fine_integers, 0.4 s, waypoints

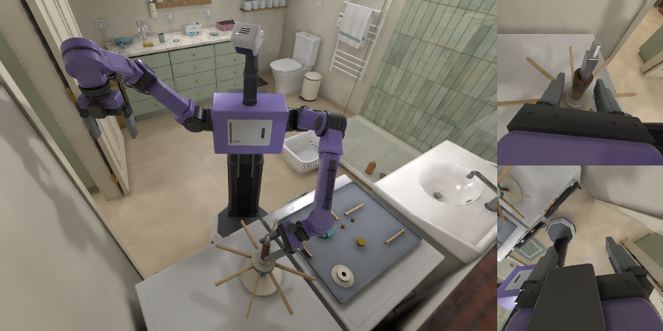R 431 -413 581, 0 0 -100, 0 -100 0, 94. L 623 42 223, 17 -81 -56, -98 -20 0, 56. Base. Camera 1013 -67 1022, -71 6 -70, 4 100 4
43064,-41327,58065,-31403,7,4,9400,62309,4179,22324,18185,-14831,9674,5626,0,0,0

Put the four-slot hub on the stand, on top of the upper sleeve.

43043,-41387,58104,-31398,-2,7,9400,62185,4830,22859,18273,-14849,9637,5800,2,-1,-6
